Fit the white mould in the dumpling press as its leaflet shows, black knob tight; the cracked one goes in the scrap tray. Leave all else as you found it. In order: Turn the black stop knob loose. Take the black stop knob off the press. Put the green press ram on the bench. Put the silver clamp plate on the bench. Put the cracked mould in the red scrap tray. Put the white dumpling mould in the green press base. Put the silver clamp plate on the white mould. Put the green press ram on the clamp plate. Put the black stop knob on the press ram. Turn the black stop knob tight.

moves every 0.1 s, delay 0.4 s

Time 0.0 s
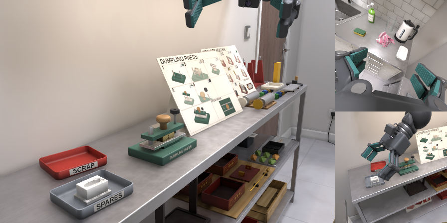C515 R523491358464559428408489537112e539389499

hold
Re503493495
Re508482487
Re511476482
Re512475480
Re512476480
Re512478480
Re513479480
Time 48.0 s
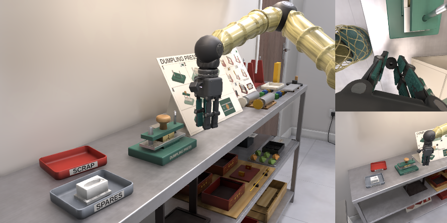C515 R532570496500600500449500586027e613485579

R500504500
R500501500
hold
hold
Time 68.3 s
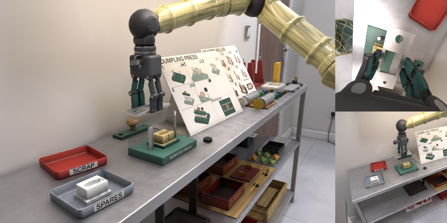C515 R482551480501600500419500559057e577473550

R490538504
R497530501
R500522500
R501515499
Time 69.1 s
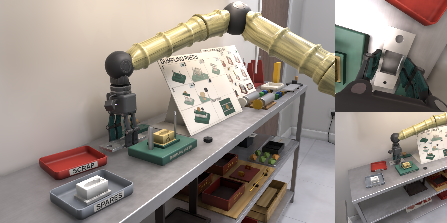C515 R464580486500600500419500559057e562488548

hold
hold
hold
hold
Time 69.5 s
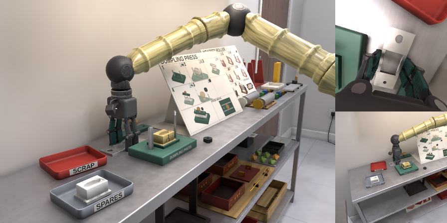C515 R464582486500600500419500559057e561489548

hold
R500492500
R500483499
R502473498500503502500
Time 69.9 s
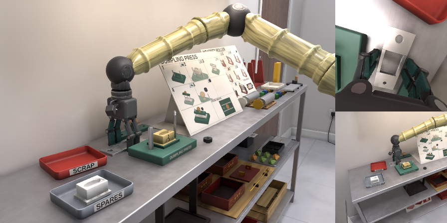C515 R464583486500600500419500559070e561489548

R506469496499507505500
R513472494498513509500
R517477492498517512500
R519478491498519513500
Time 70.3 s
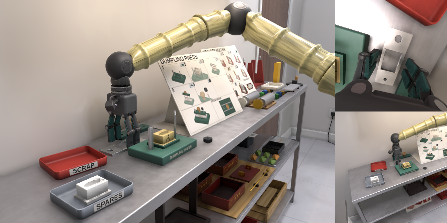C515 R464578486499600500420499560070e562488548

R519477490498520514500
R519478490498520514500
R519479490498520514500
R519480491498519513500
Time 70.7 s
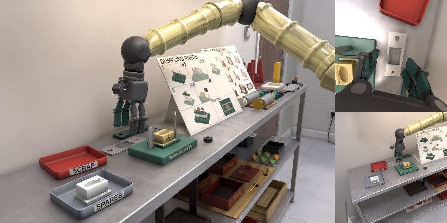C515 R470567484484599499435490575070e572479551

R519480491498519513500
R518481492499518513500
R517483492499518512500
R516486492498518512500
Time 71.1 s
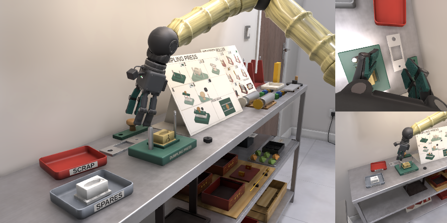C515 R479557480464593504463482591070e585466551

R516490493498517512500
R517495493499516512500
R517499492499516511500
R516503492499517511500
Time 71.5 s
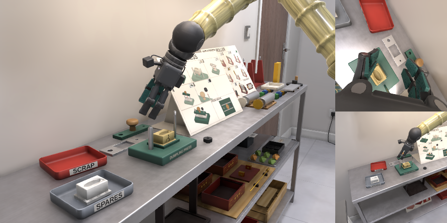C515 R486549476449585513494481598070e596453544

R516507493499517511504
R516511493499517512500
R516514493498517512500
R516516493498516511500
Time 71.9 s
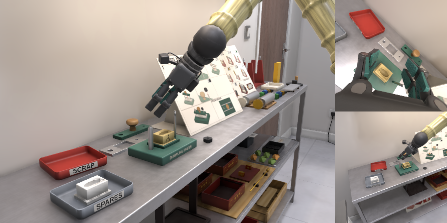C515 R494548473439575525521485597069e600444535

R514516494499514510500
R510512496500510507500
R506508497500507504500
R504504499
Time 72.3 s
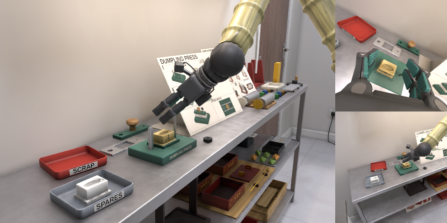C515 R501553471434565539547494588073e596439523

hold
R500500500500500500500
hold
R499501500500500500494
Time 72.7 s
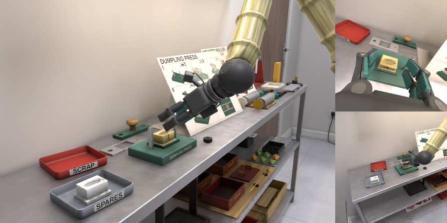C515 R505558469435559548558500581074e589439514

R496505502
R492510506
R487514509
R486517510
R487516509
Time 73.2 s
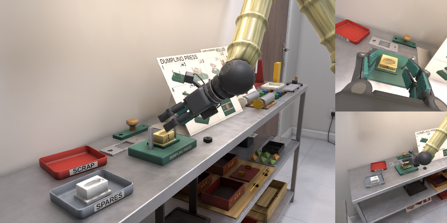C515 R505558469435559548559500581073e588439513

R488514509
R491511507
R493509505
hold
